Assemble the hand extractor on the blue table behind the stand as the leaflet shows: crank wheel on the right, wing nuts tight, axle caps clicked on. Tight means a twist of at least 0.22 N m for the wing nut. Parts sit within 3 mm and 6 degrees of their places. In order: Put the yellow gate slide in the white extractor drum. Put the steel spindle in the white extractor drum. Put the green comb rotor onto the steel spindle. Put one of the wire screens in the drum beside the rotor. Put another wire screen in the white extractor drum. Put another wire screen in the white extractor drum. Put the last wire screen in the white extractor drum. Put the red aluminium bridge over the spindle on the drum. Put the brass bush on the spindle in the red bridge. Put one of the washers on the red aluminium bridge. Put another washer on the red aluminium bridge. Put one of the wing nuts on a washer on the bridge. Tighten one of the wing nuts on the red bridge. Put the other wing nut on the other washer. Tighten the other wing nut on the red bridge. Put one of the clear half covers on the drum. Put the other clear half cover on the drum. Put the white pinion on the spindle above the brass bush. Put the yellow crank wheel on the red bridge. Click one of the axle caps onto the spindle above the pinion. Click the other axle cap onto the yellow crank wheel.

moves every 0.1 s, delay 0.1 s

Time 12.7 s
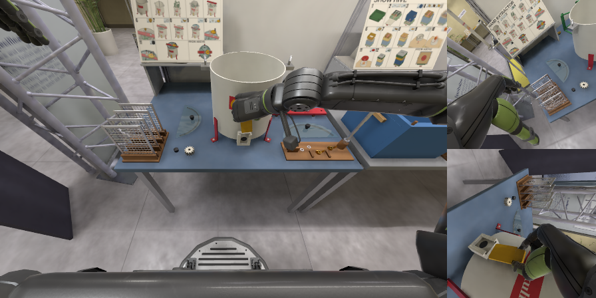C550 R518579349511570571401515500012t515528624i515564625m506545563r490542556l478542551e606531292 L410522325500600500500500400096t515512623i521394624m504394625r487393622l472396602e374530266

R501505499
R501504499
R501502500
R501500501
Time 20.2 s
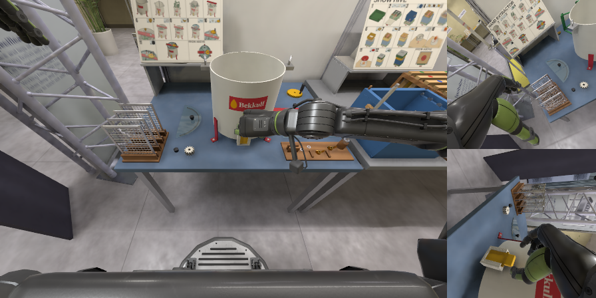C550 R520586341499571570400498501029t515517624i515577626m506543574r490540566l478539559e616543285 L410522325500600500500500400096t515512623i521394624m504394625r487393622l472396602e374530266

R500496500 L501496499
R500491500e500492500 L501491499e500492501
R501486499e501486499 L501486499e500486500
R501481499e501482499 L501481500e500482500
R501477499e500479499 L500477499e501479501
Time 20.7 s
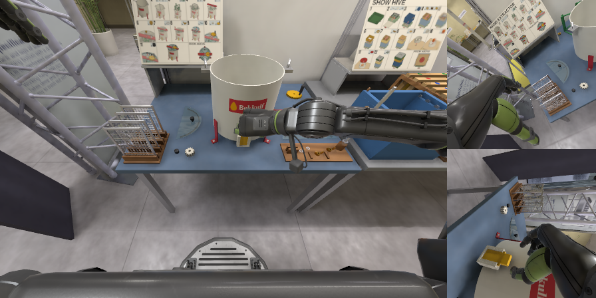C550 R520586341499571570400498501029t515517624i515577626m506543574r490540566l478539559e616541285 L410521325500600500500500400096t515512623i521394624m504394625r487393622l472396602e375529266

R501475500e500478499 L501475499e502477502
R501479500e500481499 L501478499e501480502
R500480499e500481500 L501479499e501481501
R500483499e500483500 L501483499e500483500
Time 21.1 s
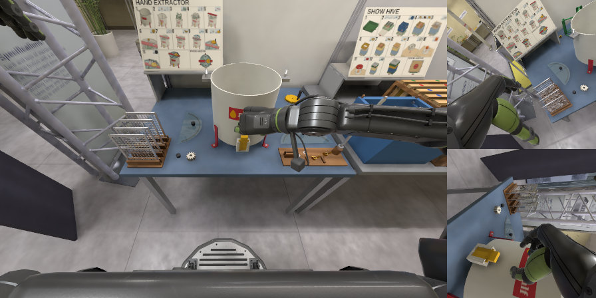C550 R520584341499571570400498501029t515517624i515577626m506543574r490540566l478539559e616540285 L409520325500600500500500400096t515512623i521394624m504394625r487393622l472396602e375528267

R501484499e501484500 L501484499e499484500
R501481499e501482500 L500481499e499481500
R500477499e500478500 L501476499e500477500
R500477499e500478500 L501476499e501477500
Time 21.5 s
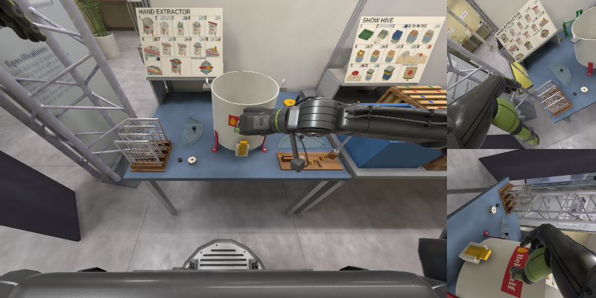C550 R520585341499571570400498501029t515517624i515577626m506543574r490540566l478539559e616542285 L409520325500600500500500400096t515512623i521394624m504394625r487393622l472396602e375529266

R501479499e500480499 L501479499e500480500
R501481499e501482499 L501482499e500482500
R501482499e501483500 L501482499e500483500
R501482499e500482500 L501481498e500482500
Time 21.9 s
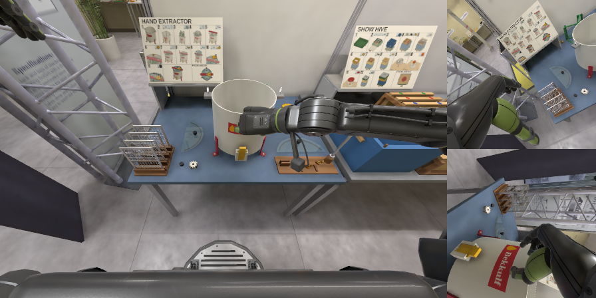C550 R520584341499571570400498501029t515517624i515577626m506543574r490540566l478539559e616540285 L409520326500600500500500400096t515512623i521394624m504394625r487393622l472396602e375528266

R501481499e500481500 L501480498e500481500
R500481499e500482500 L501481498e500481500
R500481499e500482500 L501481499e500482500
R501482499e500483500 L501482499e500482500
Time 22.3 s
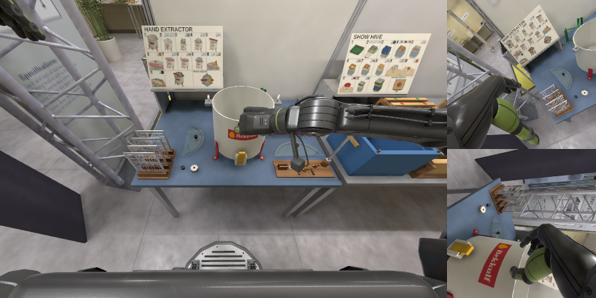C550 R520584341499571570400498501029t515517624i515577626m506543574r490540566l478539559e616541285 L410520325500600500500500400096t515512623i521394624m504394625r487393622l472396602e375529266

R501481499e501482500 L501481499e500482500
R501482499e501483500 L501482498e499483500
R501487499e500485500 L501487498e498485498
R501494499e500492500 L500493499e498491498
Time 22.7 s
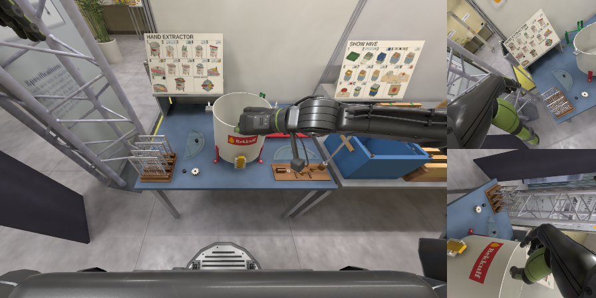C550 R520585341499571570400498501029t515517624i515577626m506543574r490540566l478539559e616541285 L410521325500600500500500400096t515512623i521394624m504394625r487393622l472396602e375529266

Re501498500 L500497499
hold
hold
hold
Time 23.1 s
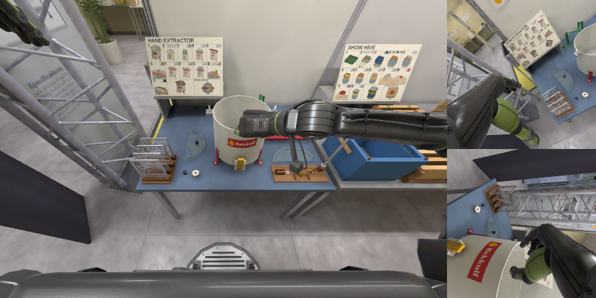C550 R520586341499571570400498501029t515517624i515577626m506543574r490540566l478539559e616543285 L409522325500600500500500400096t515512623i521394624m504394625r487393622l472396602e374530265

R503498499t500501500i500498500
R515498501500504500500t500503500i501496500
R530499503499509500500t500511499i501488498m500500499r500500498l501500499
R542500505498511500500t500504499i500495499m500500501r501500500l501500500
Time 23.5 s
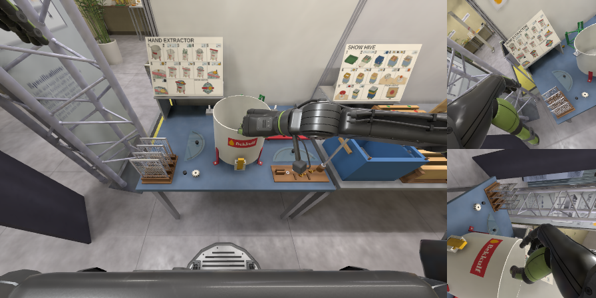C550 R524586341502572570400498505025t515519624i515574626m506543574r490540566l478539559e617543283 L409522325500600500500500400096t515512623i521394624m504394625r487393622l472396602e375530265

R548500506498513500500t501511498i501489498m500500498r500500498l500500498
R550500506498514500500t500497501i500504501m500500501r500500501l500500501
R549500506498514500500
R549500507498514500500i499507501e513501472
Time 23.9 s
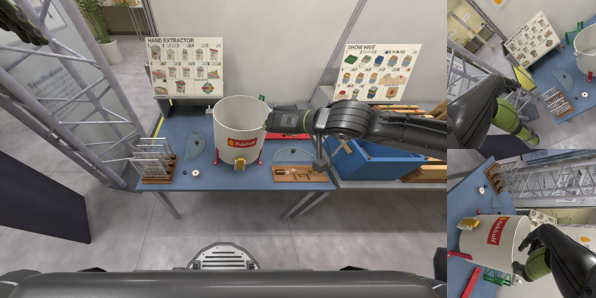C550 R548587345517574565404498527018t515523624i516570625m507543574r490540566l479539559e627546268 L409522325500600500500500400096t515512623i521394624m504394625r487393622l472396602e374530265

R549500507498513500500
R549499507498513500500
R549500506498514501500
R549500506498514501500
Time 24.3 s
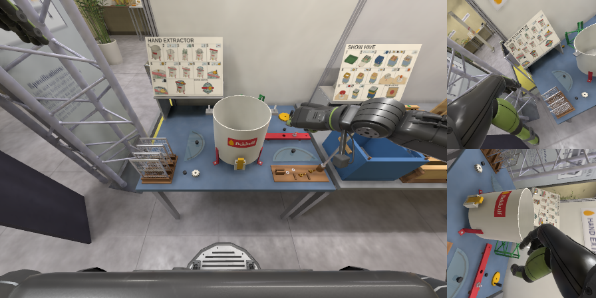C550 R567587348527576559410499544022t515521625i515572625m507543574r490540566l479539560e630547259 L409522325500600500500500400096t515512623i521394624m504394625r487393622l472396602e374530266

R549500507498514500500
R549500507498514500500
R550500506498514501500
R549499506498513501500
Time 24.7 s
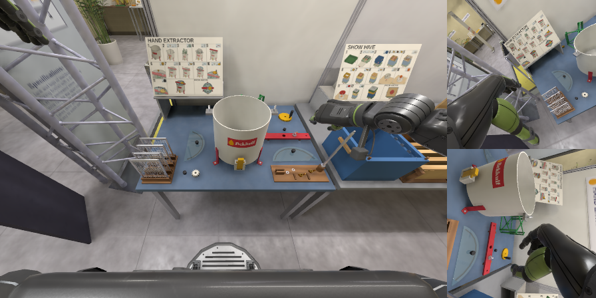C550 R592588351539579548423499564022t515521625i515572625m507543574r490540566l479539560e632550249 L409522325500600500500500400096t515512623i521394624m504394625r487393622l472396602e374530266

R549499507498513501500
R549500507498514501500
R549500506498514501500
R548502506499514501500
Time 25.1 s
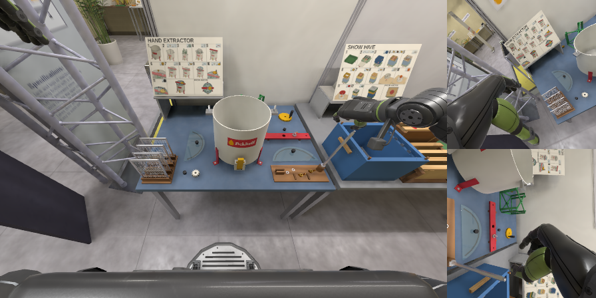C550 R612588354545581538436500577022t515521625i515572625m507543574r490540566l479539560e633550248 L409522325500600500500500400096t515512623i521394624m504394625r487393622l472396602e374530266

R545506506499513500500
R530514504499509500500
R513520501500505500500
R503514499
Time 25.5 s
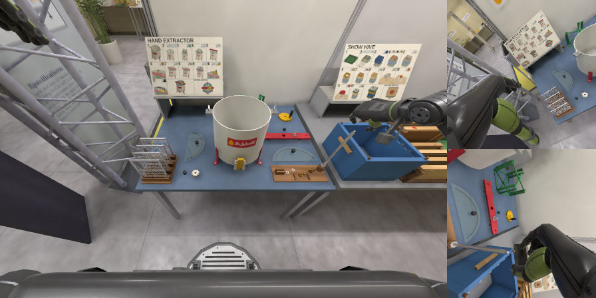C550 R628595356549582528450500587022t515521625i515572625m507543574r490540566l479539560e632551249 L409522325500600500500500400096t515512623i521394624m504394625r487393622l472396602e374530266

R500504499
hold
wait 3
R499498499
R498498499
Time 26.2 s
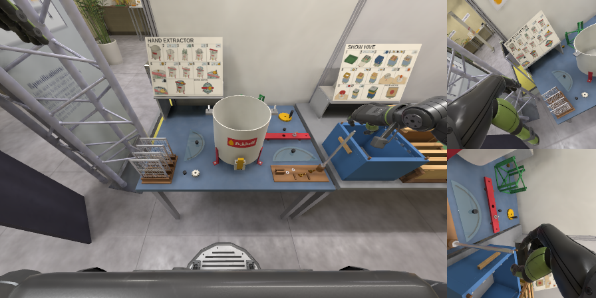C550 R628596356550582528450500587022t515521625i515572625m507543574r490540566l479539560e632551249 L409522325500600500500500400096t515512623i521394624m504394625r487393622l472396602e374530266

hold
hold
hold
R497509501500502500500t500507500i500495500e499497505
R495519504500504500500e498498509
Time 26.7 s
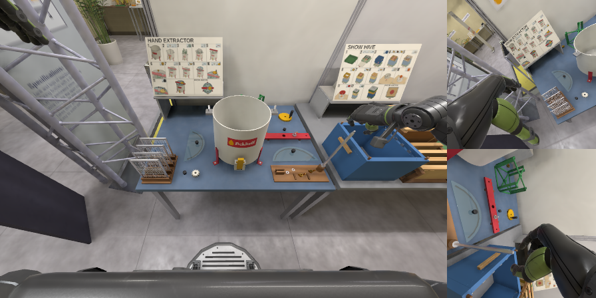C550 R628596356550582528450500587022t515521625i515572625m507543574r490540566l479539560e632551249 L409522325500600500500500400096t515512623i521394624m504394625r487393622l472396602e374530266

R496524503t500506500i500495500e497501508
R498523500t500505500i500495500e499503504
R500513498t500505500i500495500
Rt500505500i500495500
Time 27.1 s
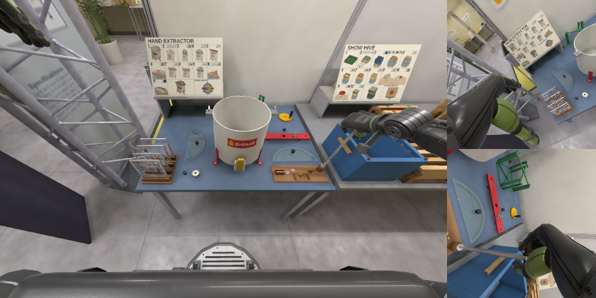C550 R627606358551582526453501588011t515529625i515566626m507543574r490540566l479539560e632552252 L409522325500600500500500400096t515512623i521394624m504394625r487393622l472396602e374531265

Rt499505500i500495500
Rt500505500i501494500
Rt500506500i501494500
Rt500506500i501494500
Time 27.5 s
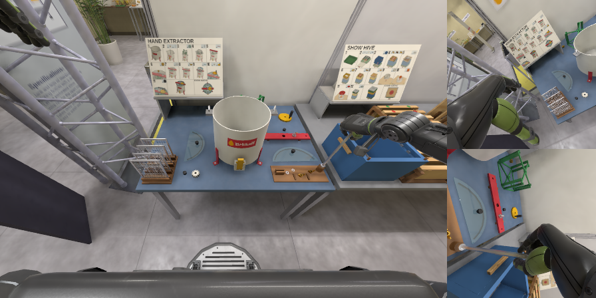C550 R627608357551582526453500588002t515535625i516560626m507543574r490540566l479539560e632552252 L409522325500600500500500400096t515512623i521394624m504394625r487393622l472396602e374531265

Rt500505498i500495498
Rt501513495i502487495m500500497r500500498l500500498
Rt503521491i504479491r500500497l501500497
Rt503523490i504478490m500500497r500500497
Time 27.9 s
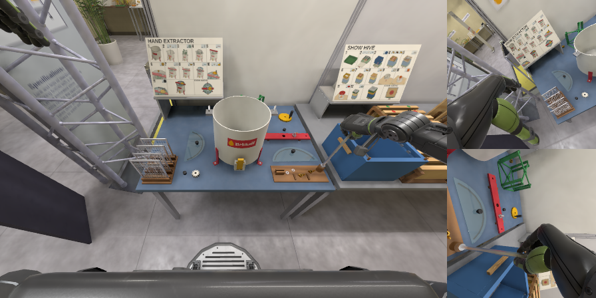C550 R627608357551582526453500588000t515537625i516557626m507544573r490540565l479539559e632552252 L409522325500600500500500400096t515512623i521394624m504394625r487393622l472396602e374531265

R499499499t502523490i502477489m500500497r500500497l501501497
Rm500500497r500500497
Rm500500497r500500497l500500498
Rm500500497r500500497l500500498
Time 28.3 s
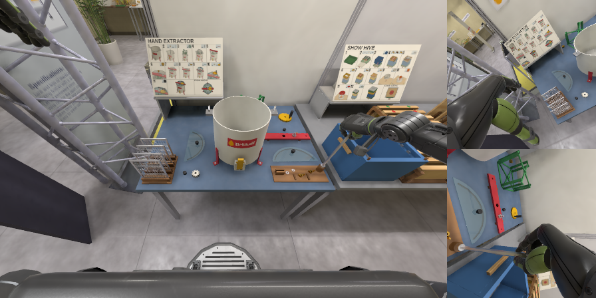C550 R627608357551582527453500588000t516538624i520556626m507544569r490540562l479540555e632552252 L409522325500600500500500400096t515512623i521394624m504394625r487393622l472396602e374531265

hold
Rt503523490i500478490m500500497r500501497l500501498
hold
hold
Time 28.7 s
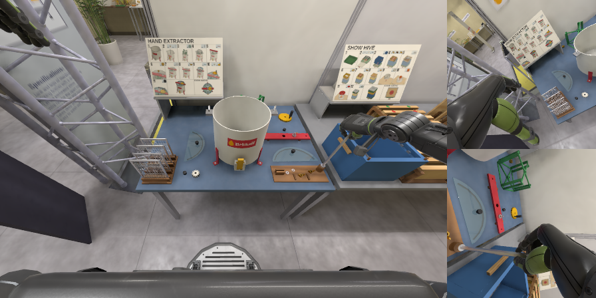C550 R627608357551582527453500588000t516538624i519556625m507544566r490540558l479540553e632552252 L409522325500600500500500400096t515512623i521394624m504394625r487393622l472396602e374531265

R501499499m500501498r500501499l500501498
hold
hold
Rr499501499
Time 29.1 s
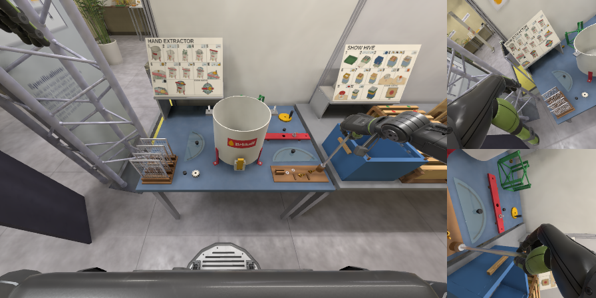C550 R627608357551582527453500588000t515538624i517557625m507545563r490542556l478542551e632552252 L409522325500600500500500400096t515512623i521394624m504394625r487393622l472396602e374531265

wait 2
R500496499
R500493499
R499488500
R499484499
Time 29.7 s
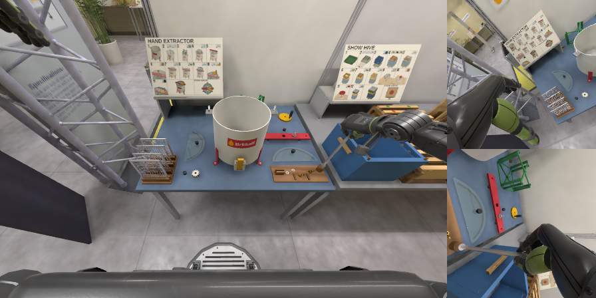C550 R627606357551582527453500588000t516538624i517557626m507545563r490542556l478542551e632552251 L409522325500600500500500400096t515512623i521394624m504394625r487393622l472396602e374531265

R499479499
R498474499
R498467500
R497463500
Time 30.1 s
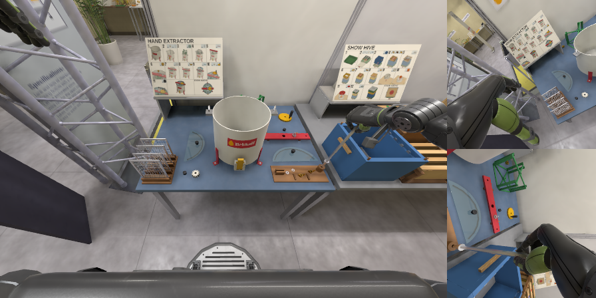C550 R627597357551582527453500588000t516538624i517557626m507545563r490542556l478542551e632551251 L409522325500600500500500400096t515512623i521394624m504394625r487393622l472396602e374531265

R495458501t504523491r500501500
R492455501
R490453502e497488508
R487452503e496486511
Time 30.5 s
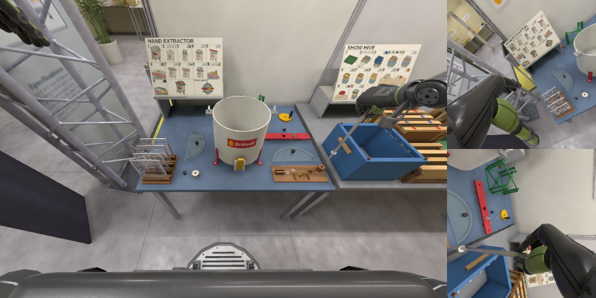C550 R624579358551582527453500588000t516538624i517557626m507545563r490543556l478542551e632549252 L409522325500600500500500400096t515512623i521394624m504394625r487393622l472396602e374531265

R483452504e494484516
R479455504
R474456506
R470459507
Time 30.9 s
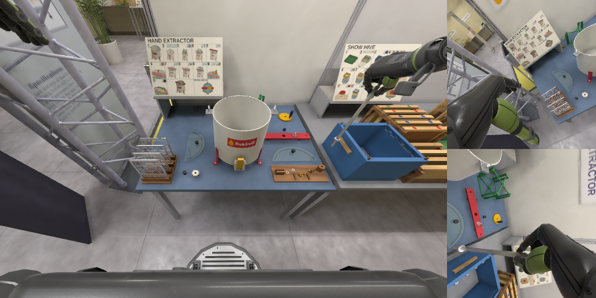C550 R617558360551582527453501588000t517538624i517557626m507545563r490543556l478542551e629541258 L409522325500600500500500400096t515512623i521394624m504394625r487393622l472396602e374530265

R465463508
R462467509
R459470510e482477522
R457473510501499501500e479476523
